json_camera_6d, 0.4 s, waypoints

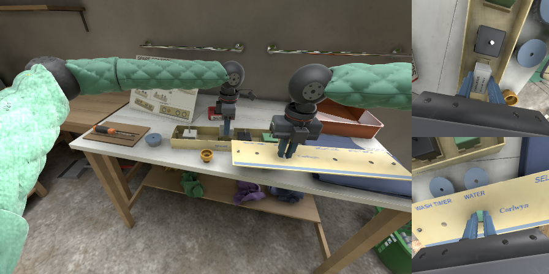R 233 53 493, 1 81 59, 100 5 -8, 13. L 83 -33 666, 1 81 59, -9 59 -81, 31. Base. Camera 439, 0 -81 -59
{"right": {"position": [0.233, 0.053, 0.493], "rotation": [0.096, -0.583, 0.807, 0.995, 0.051, -0.081], "gripper": 0.013}, "left": {"position": [0.083, -0.033, 0.666], "rotation": [0.996, 0.045, -0.075, -0.087, 0.585, -0.806], "gripper": 0.031}, "base": [0.000, 0.000, 0.000]}

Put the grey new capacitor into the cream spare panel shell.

{"right": {"position": [0.233, 0.052, 0.492], "rotation": [0.096, -0.583, 0.807, 0.995, 0.045, -0.085], "gripper": 0.030}, "left": {"position": [0.081, -0.015, 0.674], "rotation": [0.989, -0.025, -0.142, -0.086, 0.692, -0.717], "gripper": 0.000}, "base": [0.000, 0.000, 0.000]}
